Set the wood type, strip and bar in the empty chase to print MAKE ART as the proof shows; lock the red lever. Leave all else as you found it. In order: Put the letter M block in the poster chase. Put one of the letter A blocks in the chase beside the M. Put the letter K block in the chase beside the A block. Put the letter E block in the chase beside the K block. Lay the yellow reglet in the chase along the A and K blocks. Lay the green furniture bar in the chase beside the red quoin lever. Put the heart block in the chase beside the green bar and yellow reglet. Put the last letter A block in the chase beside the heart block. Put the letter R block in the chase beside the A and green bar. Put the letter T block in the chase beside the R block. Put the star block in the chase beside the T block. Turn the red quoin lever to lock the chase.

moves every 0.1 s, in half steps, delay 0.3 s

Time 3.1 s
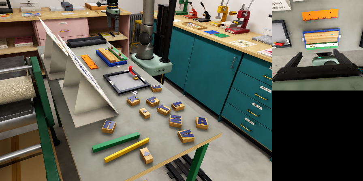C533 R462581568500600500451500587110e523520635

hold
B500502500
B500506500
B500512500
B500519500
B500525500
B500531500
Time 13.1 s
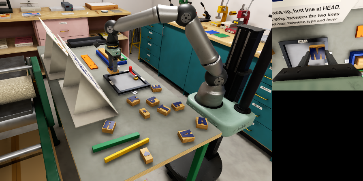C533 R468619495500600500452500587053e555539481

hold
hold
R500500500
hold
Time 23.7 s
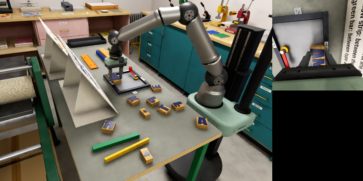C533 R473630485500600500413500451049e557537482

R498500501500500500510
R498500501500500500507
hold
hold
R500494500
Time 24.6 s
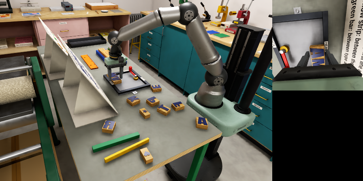C533 R473629485500600500413500451056e557537482

R546474420500492500500
R554490405500490500507
R557496402499488498500
R557500402499488498500
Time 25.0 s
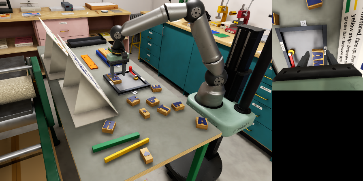C533 R478620476499600500414499449062e563533480

R556500400500490500500
R551508410500490500500
R542520428500492500500
R528530451
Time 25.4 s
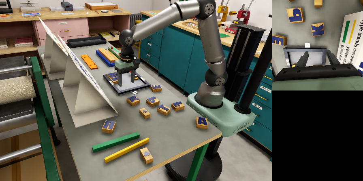C533 R493619451500600500419500441063e574527472

R514530477499498498500
R503522495
R500512500500500500500
R500504500
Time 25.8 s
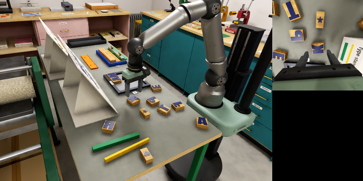C533 R499625439500600500422500438063e575527469

hold
hold
hold
R498510501
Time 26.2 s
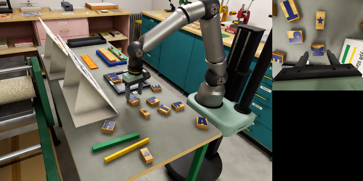C533 R499627439500600500422500438063e575527469

R497520499
R497522499
R500520500
R500514500
R500506500
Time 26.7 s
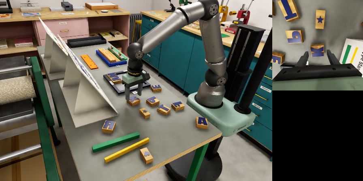C533 R499629439500600500422500438063e573528469

hold
hold
R500500500500500500478
hold
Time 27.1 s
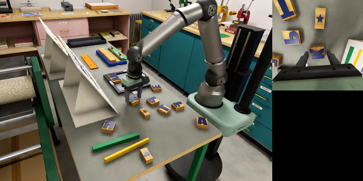C533 R499632439500600500422500438063e572529469

hold
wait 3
R500486500
R499472503
R491452518500502500500
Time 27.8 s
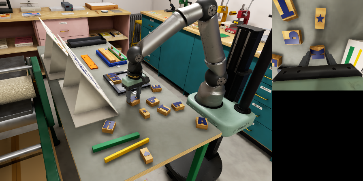C533 R499632439500600500422500438050e572529469

R480440536500504500500
R466446564500508500500
R454462586500512500500
R448482599499514498500
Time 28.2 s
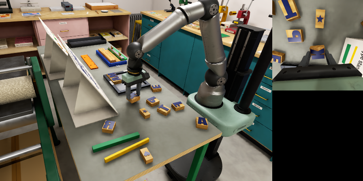C533 R497624442500600500421500439050e575527470

R446496599500514500500
R451508589500512500500
R463514573501510502500
R477520541
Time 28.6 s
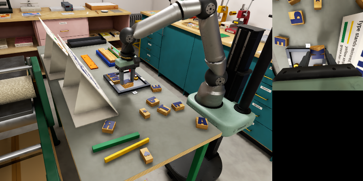C533 R487617461500600500416500446050e570529476

R492524513
R498518501
R500508500
hold
